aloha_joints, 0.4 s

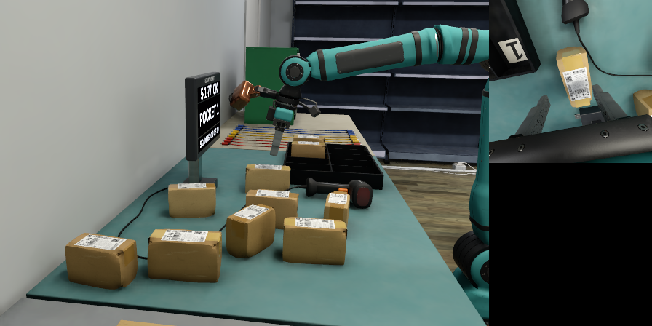R joints -23 -1 103 0 66 1, 637 244 948, 19 8 -98, -38 93 0, 71. Camera 143 1335 1219, 46 -85 -26, -88 -48 2
[-0.403, -0.023, 1.797, -0.006, 1.159, 0.016, 0.65]

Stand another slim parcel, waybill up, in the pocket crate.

[-0.419, -0.018, 1.791, -0.004, 1.157, 0.028, 0.65]
